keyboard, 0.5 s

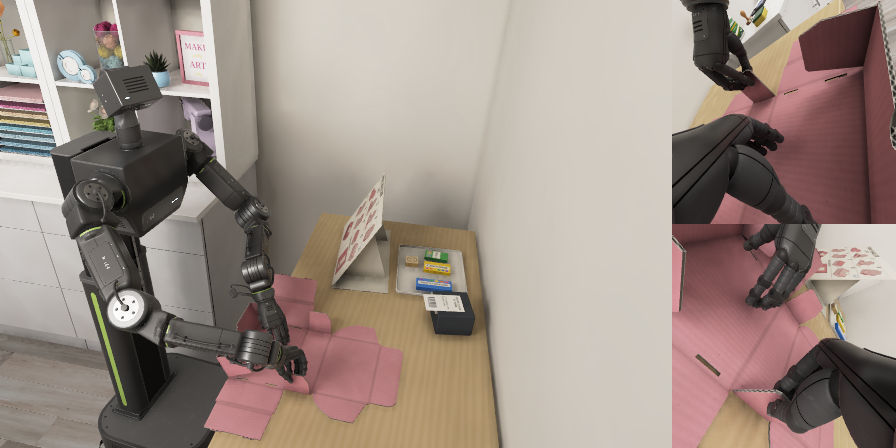R -84 922 827, 29 95 -10, 34 0 94, 0, tips 13 30 104, 18 39 104, 4 41 103, -11 41 103, -23 42 92. L -161 949 988, 3 100 6, -49 -3 87, 81, tips 13 10 103, 18 -89 104, 4 -89 106, -10 -90 102, -23 -87 86. Base. Camera 979, 1 50 87, 100 -3 0

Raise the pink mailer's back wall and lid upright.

R> middle 0 1 1 little 0 -1 0 L> d8 f18 s11 e6 x1 middle -1 -1 -1
